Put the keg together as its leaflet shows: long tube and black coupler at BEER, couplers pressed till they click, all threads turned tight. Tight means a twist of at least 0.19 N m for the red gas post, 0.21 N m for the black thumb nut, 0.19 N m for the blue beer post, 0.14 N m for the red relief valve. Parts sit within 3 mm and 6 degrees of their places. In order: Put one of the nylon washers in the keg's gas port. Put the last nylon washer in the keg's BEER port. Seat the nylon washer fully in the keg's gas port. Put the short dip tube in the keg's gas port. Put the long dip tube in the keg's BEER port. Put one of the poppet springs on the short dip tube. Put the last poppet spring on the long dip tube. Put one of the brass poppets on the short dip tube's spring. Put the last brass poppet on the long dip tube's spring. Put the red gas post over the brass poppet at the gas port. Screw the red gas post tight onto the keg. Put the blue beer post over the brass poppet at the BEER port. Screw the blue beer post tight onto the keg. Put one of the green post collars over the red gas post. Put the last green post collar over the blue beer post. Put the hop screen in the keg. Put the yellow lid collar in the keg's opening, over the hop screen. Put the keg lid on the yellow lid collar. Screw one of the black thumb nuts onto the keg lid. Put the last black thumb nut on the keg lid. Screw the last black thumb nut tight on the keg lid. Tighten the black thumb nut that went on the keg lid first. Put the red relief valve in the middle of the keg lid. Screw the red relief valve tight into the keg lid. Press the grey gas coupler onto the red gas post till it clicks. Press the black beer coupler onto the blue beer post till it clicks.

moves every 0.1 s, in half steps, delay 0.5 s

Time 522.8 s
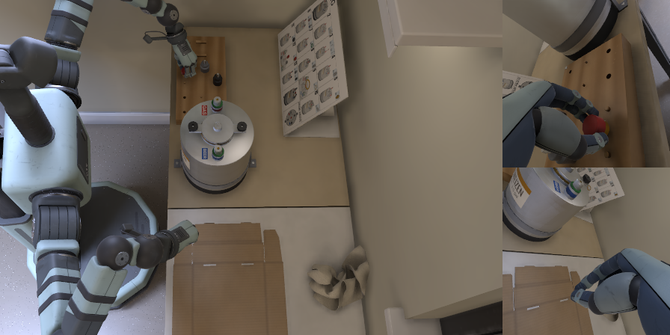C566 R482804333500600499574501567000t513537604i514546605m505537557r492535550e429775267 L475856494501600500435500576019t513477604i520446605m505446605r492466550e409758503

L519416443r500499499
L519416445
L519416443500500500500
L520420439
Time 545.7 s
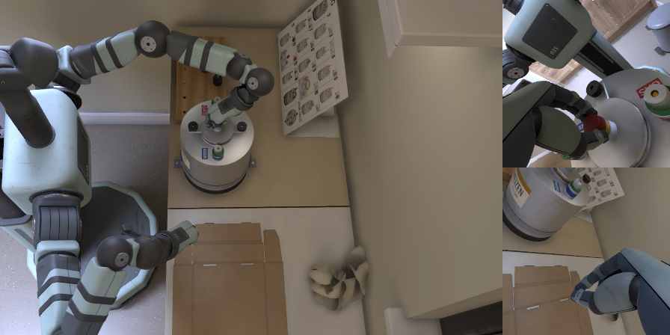C566 R482804332500600500574500567000t513537604i514546605m505537557r492535550e429775267 L504805418500600500593500537018t514476605i518445606m506446606r492464547e459761450

Lt508467484i496515494m495521489
L498498498t510469486i495513495
L499494496t506484495i497505498m496511496
L499490494500496498500t501500500i500499500m499500500
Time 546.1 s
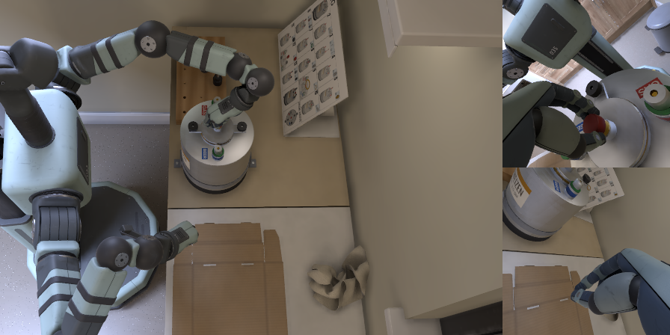C566 R482804333500600500574500567000t513537604i514546605m505537557r492535550e429775267 L504806418500600500593500537017t508475604i522447605m508444606r492464547e459761450

L499490494500494498500t500501500
Li501500500m501500500
L497494496500484500500t499500500m500500499
L498498498500464500500t500501500i500500499m500499500
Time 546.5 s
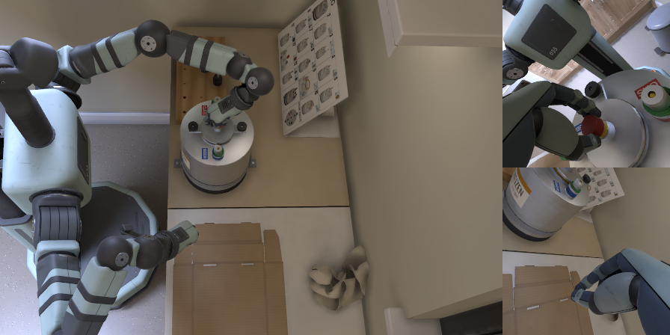C566 R482804333500600500574500567000t513537604i514546605m505537557r492535550e429775267 L503806418500600500593500537016t505474603i523449605m510444605r492464547e459761450

L496500501500438500500t501505500i499496499m500495500r500500501
L496500503502412498500t504507500i498492499m498494500r500501504
L495498503502398498500t505506501i497492500m497496500
L494498501500396500500t505503501i497496501m496500500r500501505
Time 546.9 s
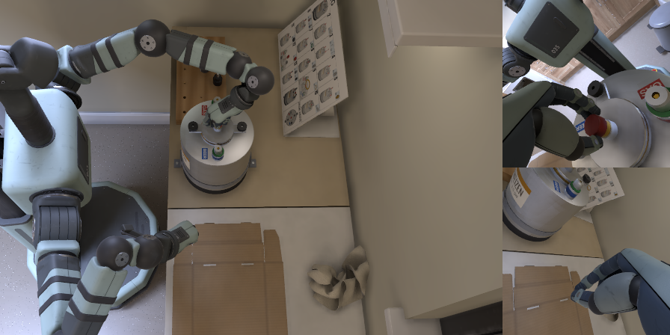C566 R482804333500600500574500567000t513537604i514546605m505537557r492535550e429775267 L504805418500600500592500540020t505476604i524446605m510442606r492464547e458760450

L496498501500396498500r500501504
L498500502502396498500t502500500r500501504
L498500502502396498500t502500500e431454522
L498500500500396498500
